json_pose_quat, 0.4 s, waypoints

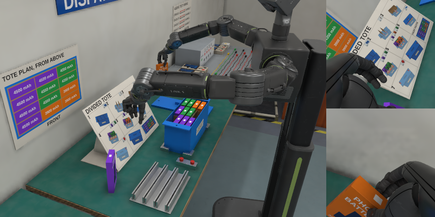R 608 -505 197, 0 0 -100, 78 -62 0, 17, tips 13 23 104, 20 53 105, 5 52 106, -9 34 49, -17 32 45. L 563 359 302, 0 0 -100, -65 76 0, 36, tips 12 -15 104, 20 -64 105, 5 -63 105, -8 -34 55, -18 -33 50. Base. Camera 333 1273 839, 13 -87 -47, -99 -16 2
{"right": {"position": [0.608, -0.505, 0.197], "rotation": [0.001, -0.900, -0.435, -0.002], "gripper": 0.017, "thumb": [0.013, 0.023, 0.104], "index": [0.020, 0.053, 0.105], "middle": [0.005, 0.052, 0.106], "ring": [-0.009, 0.034, 0.049], "little": [-0.017, 0.032, 0.045]}, "left": {"position": [0.563, 0.359, 0.302], "rotation": [0.000, -0.345, 0.939, 0.001], "gripper": 0.036, "thumb": [0.012, -0.015, 0.104], "index": [0.020, -0.064, 0.105], "middle": [0.005, -0.063, 0.105], "ring": [-0.008, -0.034, 0.055], "little": [-0.018, -0.033, 0.050]}, "base": [0.000, 0.000, 0.000]}

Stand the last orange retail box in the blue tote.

{"right": {"position": [0.549, -0.383, 0.274], "rotation": [-0.002, -0.875, -0.484, 0.000], "gripper": 0.002, "thumb": [0.015, 0.043, 0.098], "index": [0.018, 0.044, 0.102], "middle": [0.004, 0.042, 0.102], "ring": [-0.009, 0.034, 0.048], "little": [-0.017, 0.033, 0.046]}, "left": {"rotation": [0.000, -0.345, 0.939, 0.000], "thumb": [0.013, -0.014, 0.105], "ring": [-0.009, -0.034, 0.055]}}
